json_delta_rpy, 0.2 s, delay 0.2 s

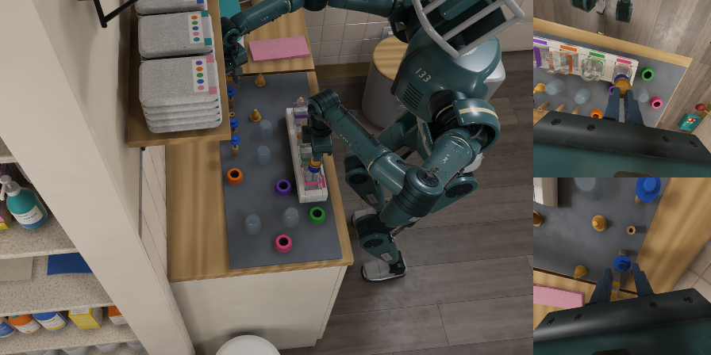R 618 -145 1006, -1 0 -100, 86 52 -1, 34. L 403 186 1076, -1 0 -100, -1 100 0, 10. Base. Camera 627 984 2290, -6 -52 -85, -100 9 1

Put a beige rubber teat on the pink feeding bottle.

{"right": {"position": {"x": 0.2, "y": 0.4, "z": -4.2}}, "left": {"position": {"x": 1.1, "y": -0.2, "z": -3.2}, "grip": 0.06}}
